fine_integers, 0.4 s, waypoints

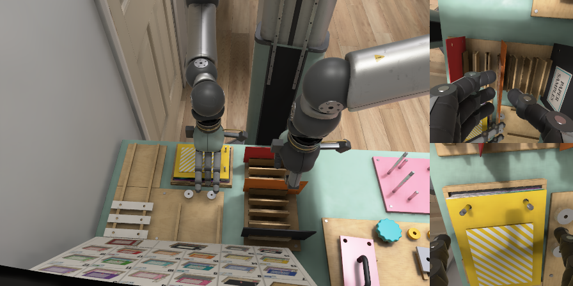R 348 -149 41, 4 0 -100, 98 21 4, 126, tips 0 -74 146, 23 102 130, 0 74 147, -23 102 130. L 408 56 165, -12 -3 -99, 97 20 -12, 14, tips 0 17 145, 23 -15 147, 0 -15 147, -23 -15 146. Base. Camera 793 0 783, -55 -17 -82, -26 96 -2
34842,-14852,4145,19601,24181,421,12610,0,-7432,14551,2303,10169,12982,0,7355,14662,-2303,10172,12976,40784,5582,16542,-19338,-23766,1450,1440,0,1698,14477,2303,-1527,14669,0,-1512,14694,-2303,-1518,14640,0,0,0

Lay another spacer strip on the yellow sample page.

36096,-15951,6809,18212,25256,441,12610,0,-7474,14543,2303,10210,12921,0,7346,14671,-2303,10201,12958,41681,1115,15281,-19299,-23530,1705,726,0,1525,14466,2303,-1319,14619,0,-1178,14644,-2303,-1352,14598,-7,-7,0
